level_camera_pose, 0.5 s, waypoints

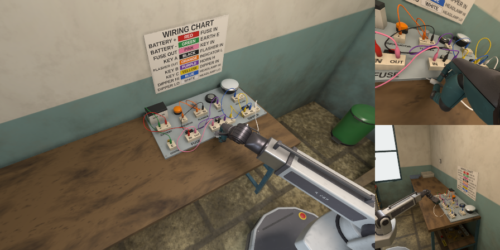R 147 805 590, -27 96 4, 11 -1 99, 0, tips 19 37 104, 19 58 103, 7 32 69, -8 28 64, -17 31 56. Base. Camera 841, -2 76 65, 100 3 0
R537701398473596504511499599000t500500500i500500500m500500500r500500500l500500500 B500500500

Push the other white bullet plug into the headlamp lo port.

R549683401512599504476499597000t500506495i501492496r500501499l500500501
